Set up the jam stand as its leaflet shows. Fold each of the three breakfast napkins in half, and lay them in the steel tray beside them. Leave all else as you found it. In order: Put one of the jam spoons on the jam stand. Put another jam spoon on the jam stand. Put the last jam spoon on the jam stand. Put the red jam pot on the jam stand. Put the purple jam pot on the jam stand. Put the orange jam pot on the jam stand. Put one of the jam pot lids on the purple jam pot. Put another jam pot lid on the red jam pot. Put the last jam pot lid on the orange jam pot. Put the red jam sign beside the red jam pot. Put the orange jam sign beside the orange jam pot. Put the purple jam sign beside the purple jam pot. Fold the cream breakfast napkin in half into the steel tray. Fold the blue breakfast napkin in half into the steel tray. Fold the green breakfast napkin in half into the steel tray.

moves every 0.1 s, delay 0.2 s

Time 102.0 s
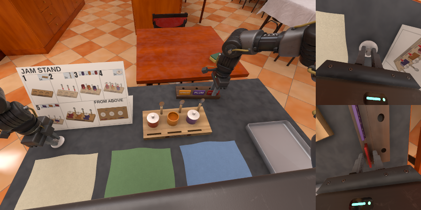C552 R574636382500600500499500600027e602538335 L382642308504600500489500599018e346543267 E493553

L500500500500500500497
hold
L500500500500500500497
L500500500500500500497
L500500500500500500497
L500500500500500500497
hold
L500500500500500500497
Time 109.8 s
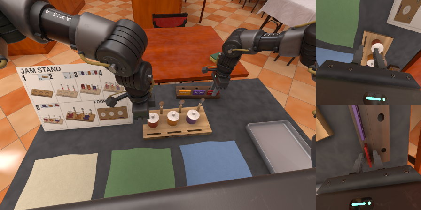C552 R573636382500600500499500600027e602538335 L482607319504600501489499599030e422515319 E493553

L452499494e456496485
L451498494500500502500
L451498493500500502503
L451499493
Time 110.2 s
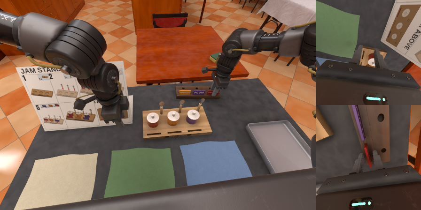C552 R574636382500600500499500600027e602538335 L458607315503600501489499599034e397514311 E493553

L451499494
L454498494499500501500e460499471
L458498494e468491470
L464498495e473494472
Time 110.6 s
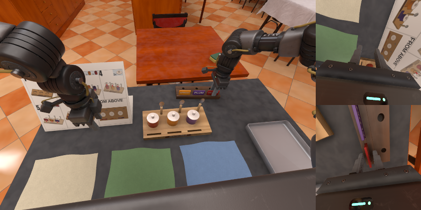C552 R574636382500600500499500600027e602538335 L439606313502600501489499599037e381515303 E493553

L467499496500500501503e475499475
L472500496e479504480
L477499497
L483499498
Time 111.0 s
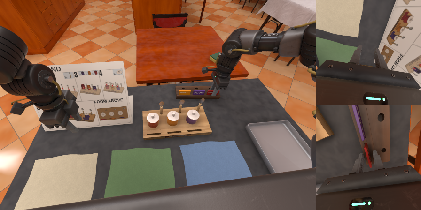C552 R573636382500600500499500600027e602538335 L422605310501600500489500599037e368513290 E493553

L488499499
L494500499500500501500
hold
L500500500
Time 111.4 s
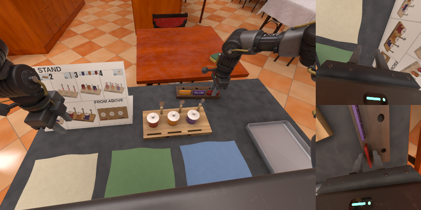C552 R574636382500600500499500600027e603538335 L414605309501600500489500599040e362516284 E493553

hold
R500500500500500500496
hold
R500500500500500500496
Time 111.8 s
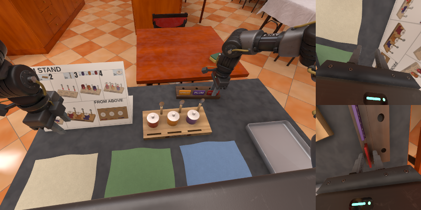C552 R574636382500600500499500600027e602538335 L413605309500600500489500599040e362516283 E493553

R500500499500500500496
hold
R500499500500500500496
hold
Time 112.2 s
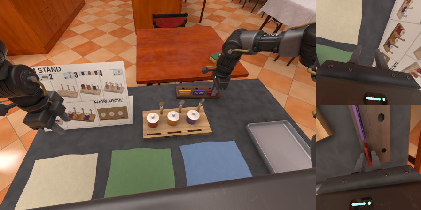C552 R574636381500600500499500600019e602539335 L413605309500600500489500599040e362516283 E493553

R500500500500500500496
hold
R500500500500500500497
hold
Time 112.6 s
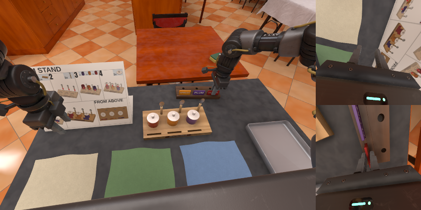C552 R574636381500600500499500600011e602538335 L413605309500600500489500599040e362516283 E493553

R500500500500500500497
hold
hold
R500500500500500500505
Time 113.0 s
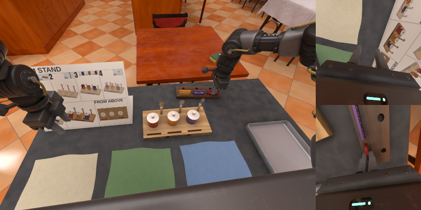C552 R574636382500600500499500600005e602538335 L413605309500600500489500599040e362516283 E493553

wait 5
R500492499
R500483499
R500475500
R500469500e500479496
R499463499
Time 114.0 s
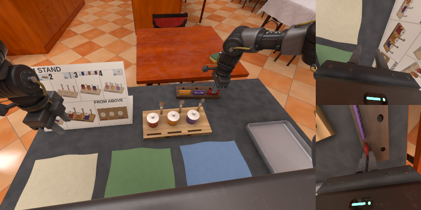C552 R573633381500600500499500600005e603536334 L413605309500600500489500599040e362516283 E493553

R496460497
R491463493
R485470488
R477477483
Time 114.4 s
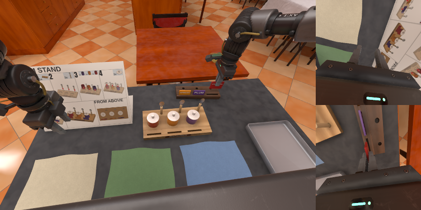C552 R573617381500600500499500600005e604527332 L413605309500600500489500599040e362515283 E493553

R470483478
R467486476e492486499
R466487475e487479498
R466487474e486481499
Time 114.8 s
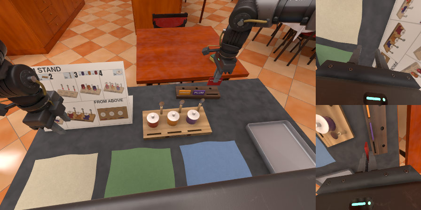C552 R563606374500600501499499600005e603520330 L413605309500600500489500599040e362515283 E493553

R466488474e486486501
R466491474e485489502
R465494474499499501500
R464497473499498500500
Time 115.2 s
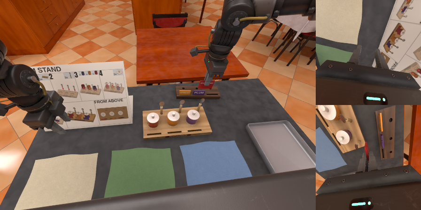C552 R549601362501600501499499600005e597513330 L413605309500600500489500599040e362516284 E493553

R465499473500497500500
R465500474500497500500
R465500474499498501500
R464500473499498501500
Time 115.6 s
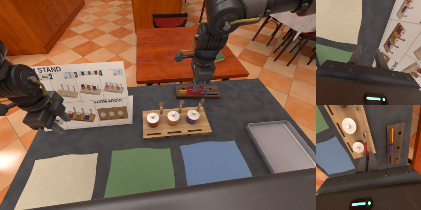C552 R533599350501600501496499600005e588510332 L413605309500600500489500599040e362515283 E493553

R464500473500497500500e468494504
R464500473500497500500e465493503
R464500473e465496502
R467503475500498500500
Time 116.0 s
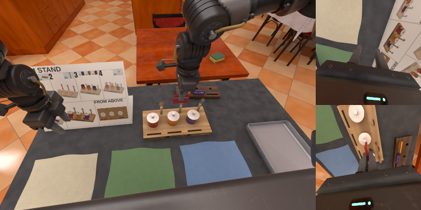C552 R518599338500600500492500600005e575508334 L413605309500600500489500599040e362515283 E493553

R469508476500497500500 L500500500
R472516479
R475525482
R480531486
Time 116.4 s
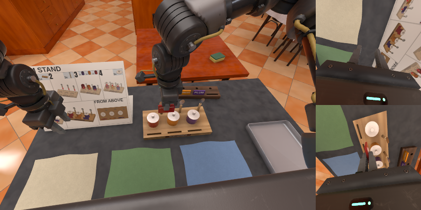C552 R503600327501600501489499599005e559508335 L413605309500600500489500599040e362515283 E493553

R485535488
R490535492e482525507
R495532496e487521505
R498528498
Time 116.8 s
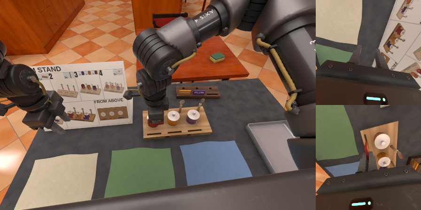C552 R494614319501600500488500599005e546518338 L413605309500600500489500599040e362515283 E493553

R500523499
R501517500
R500512500
R500506500
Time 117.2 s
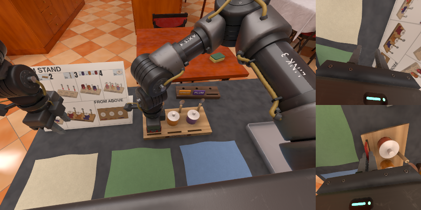C552 R493627318500600500488500599005e541527339 L413605309500600500489500599040e362516283 E493553

hold
R501500500
hold
hold
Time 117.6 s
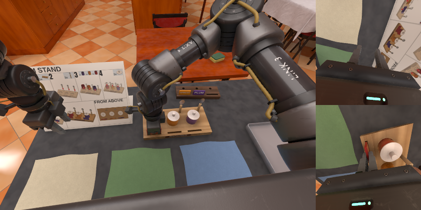C552 R493630318500600500488500599005e541530340 L413605309500600500489500599040e362516283 E493553

hold
R500503500
R499506500
R499507499
R500507499
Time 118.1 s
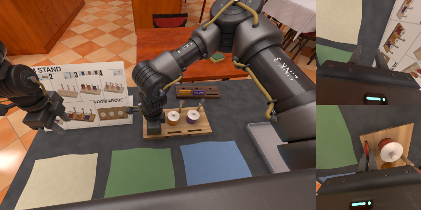C552 R493631319500600500488500599005e541531340 L413605309500600500489500599040e362516283 E493553

R500507500
R500507500
R500507500
R500506500
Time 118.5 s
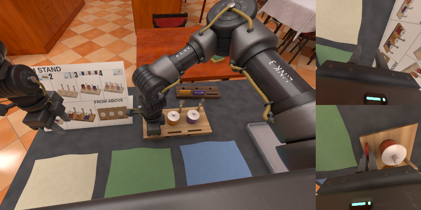C552 R492635318500600500488500599005e540534340 L413605309500600500489500599040e362516283 E493553

R500503500
hold
hold
R501502500500500500511
hold
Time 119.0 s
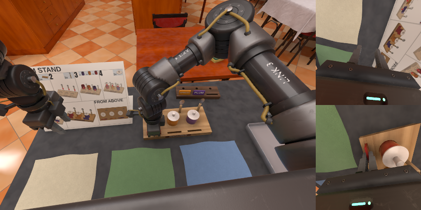C552 R492636318500600500488500599005e539535341 L413605309500600500489500599040e362516283 E493553

R500501500
hold
hold
hold
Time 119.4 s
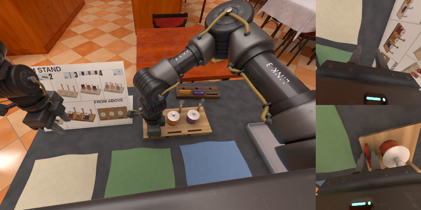C552 R493636318500600500488500599016e540536341 L413605309500600500489500599040e362516283 E493553

hold
R500492500
R500484500
R501475500
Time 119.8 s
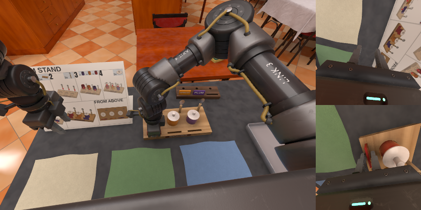C552 R492636318500600500488500599016e540536341 L413605309500600500489500599040e362516283 E493553

R502469501
R505465506e513470495
R508464513499500500507e520469495
R515468522e527474496
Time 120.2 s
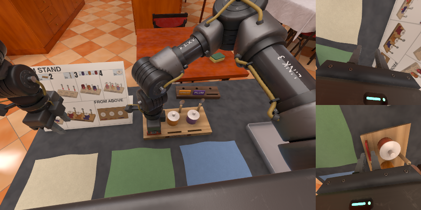C552 R493626319500600501488499599016e542528340 L413605309500600500489500599040e362516283 E493553

R521473530500500500510
R525480536500501500500
R527486539500502500500
R528492541500503500500
